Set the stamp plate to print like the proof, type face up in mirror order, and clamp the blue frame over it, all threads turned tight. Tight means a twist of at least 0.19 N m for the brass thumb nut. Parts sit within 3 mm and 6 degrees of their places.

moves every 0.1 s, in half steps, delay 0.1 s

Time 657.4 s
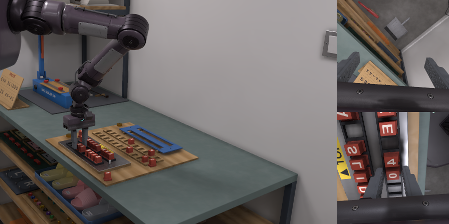C517 R423658626500600501422500437031e473541592 L276578704500600500401500513110e235490643

R498460513501510499500
R494478529499520499500
R488490562500534500500
R486496590500548500500e492536579
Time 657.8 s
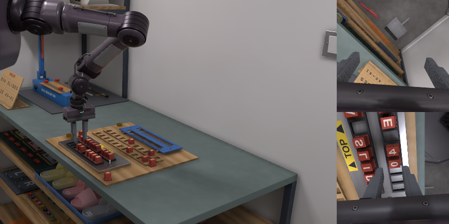C517 R423650629500600501418501443031e474539591 L276578703500600500401500513110e235490643

R483500608499552501500
R481498615497554500500
R478498608499554499500
R480498595500550500500
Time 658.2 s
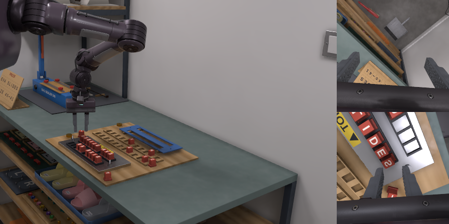C517 R419650652500600499402500479031e471547610 L276578704500600500401500513110e235490643

R487504567501540501500
R493512541500528500500
R498520515500514500500
R500522503
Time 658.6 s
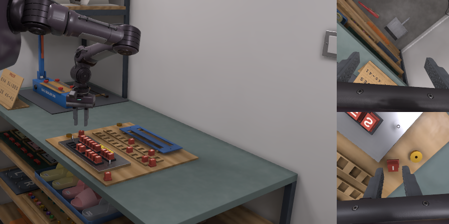C517 R416651669500600499400500509031e465553622 L276578704500600500401500513110e235490642

hold
R500502497
hold
hold
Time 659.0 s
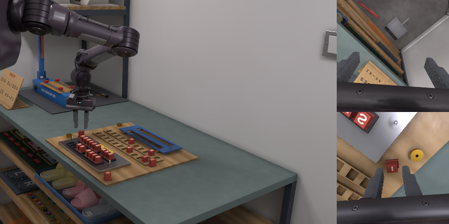C517 R416654669500600499401500511031e465554623 L276578704500600500401500513110e235490643

R500514497
R501528499501500499500e494506511
R501528499
R501520499
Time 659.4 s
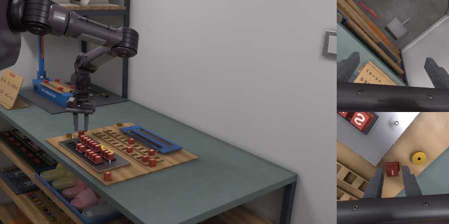C517 R416658669500600500401500511031e464555624 L276578704500600500401500513110e235490643

R500512497
hold
hold
hold
R499498499500500500469
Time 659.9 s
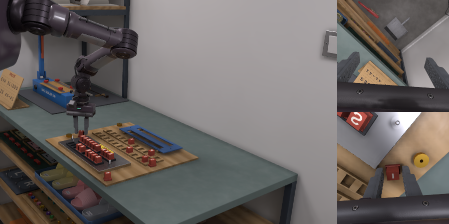C517 R416661669500600500401500511031e464556624 L276578704500600500401500513110e235490642

hold
hold
hold
hold
hold
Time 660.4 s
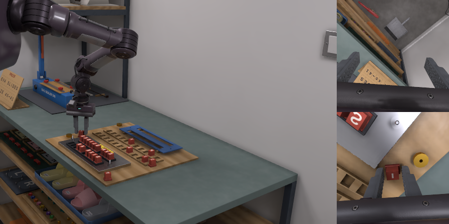C517 R416661669500600500401500511030e464556624 L276578704500600500401500513110e235490643

hold
hold
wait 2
R500472497
R500444494500498500500
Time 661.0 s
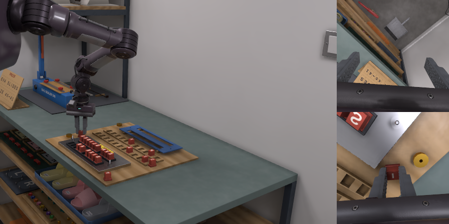C517 R416660669500600499401500511019e464556624 L276578704500600500401500513110e235490643

R502440485500490500500
R502446469500480500500
R505462442500466500500
R508480418500452500500
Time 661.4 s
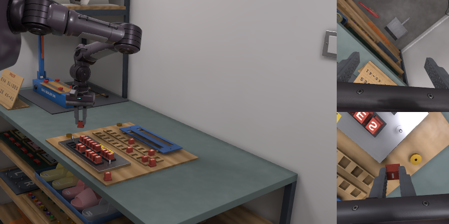C517 R417647665500600500400500500019e467551620 L276578704500600500401500513110e235490642

R508494400499446499500
R508498394499448499500
R508500397499448501500
R507500411500450500500
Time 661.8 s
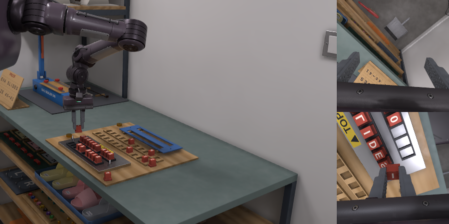C517 R418646646501600500406501465019e472546606 L276578704500600500401500513110e235490643

R505506437500460500500
R502516460500474500500
R501526480500486500500
R500530494
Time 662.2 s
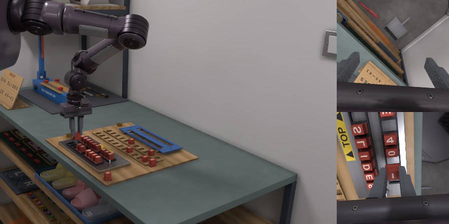C517 R419649631501600500422501438019e473541595 L276578704500600500401500513110e235490643

R499528499
R499522499
R500512497
hold
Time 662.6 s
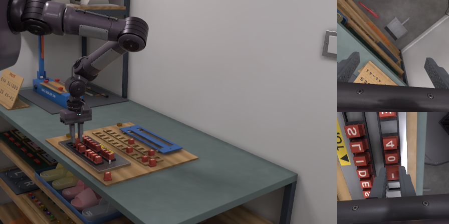C517 R419654631501600500422501437019e473543597 L276578704500600500401500513110e235490643

R500500497
hold
hold
R500502500
R500504500
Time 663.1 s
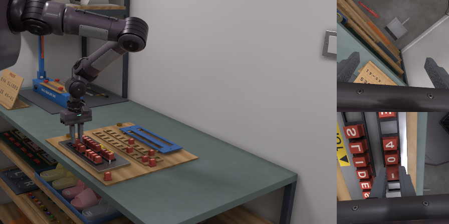C517 R420655630501600500422501437019e473544596 L276578704500600500401500513110e235490643

R500506497
R500508497
R499510499
R499510499
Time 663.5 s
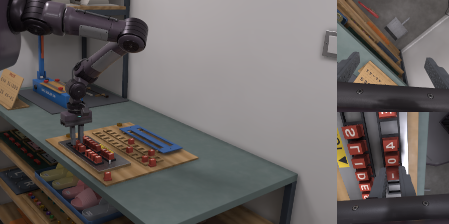C517 R420657630501600500422501437019e473544597 L276578704500600500401500513110e235490643

hold
hold
R499500499500500500500
hold
R499500499500500500512
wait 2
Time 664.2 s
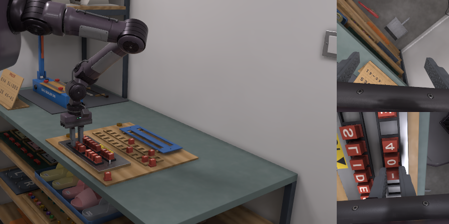C517 R420658630501600500422500437019e473545598 L276578704500600500401500513110e235490643

hold
hold
hold
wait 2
R500476497
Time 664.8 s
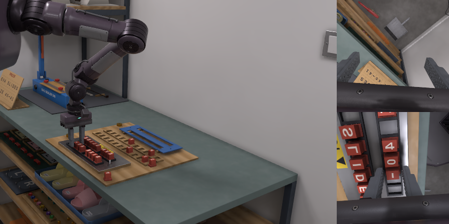C517 R419658631501600500422500437031e473545598 L276578704500600500401500513110e235490643

R502456496500498500500
R506460489500482500500
R513476478500460500500
R524488460500436500500
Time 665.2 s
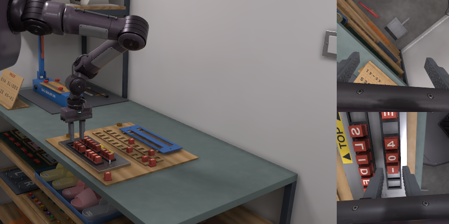C517 R420651630501600500426500433031e473541594 L276578704500600500401500513110e235490643

R535496445500418500500
R541500437500412500500
R542500433500410500500e489446433
R543500430500410500500e483448435
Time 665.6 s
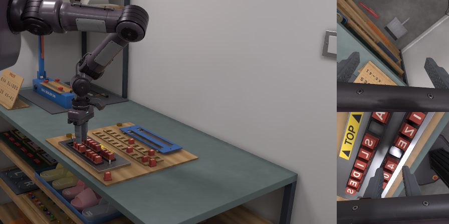C517 R427650619501600500475500403031e473532582 L276578704500600500401500513110e235490643

R542500433500410500500e484438458
R543500430500410500500e486434481
R547498429500406500500e484438488
R548498428500402500500e484446490
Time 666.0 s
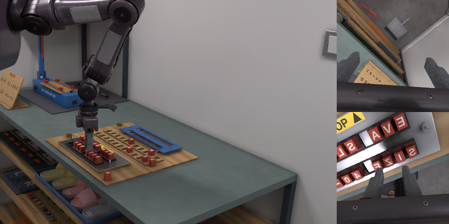C517 R436650606501600500534500406031e469518572 L276578704500600500401500513110e235490643

R550500424500400500500e485454495
R552500420500396500500e487462501
R550498421500394500500e491470505
R546498428500394500500
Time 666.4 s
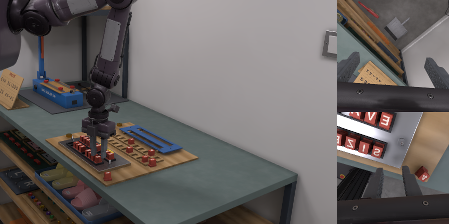C517 R448650587500600500593500463031e466508571 L276578704500600500401500513110e235490643

R533504447501412499500
R521512466500438500500
R511518482500466500500
R502522493500488500500
